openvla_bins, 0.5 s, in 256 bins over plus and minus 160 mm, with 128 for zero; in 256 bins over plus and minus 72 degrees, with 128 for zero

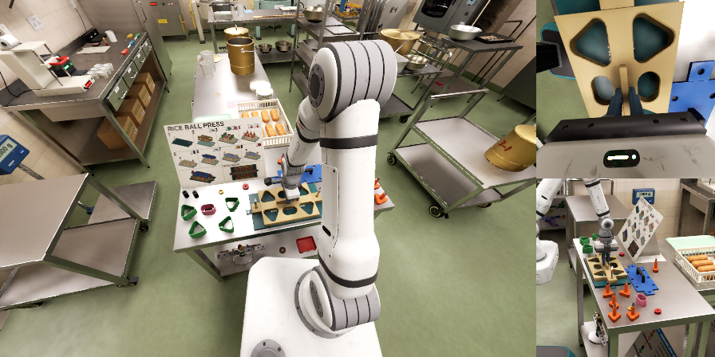R 86 93 800, 0 62 78, -20 -77 61, 12. Camera 735, 0 -62 -78

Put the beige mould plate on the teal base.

128 127 127 128 128 128 123
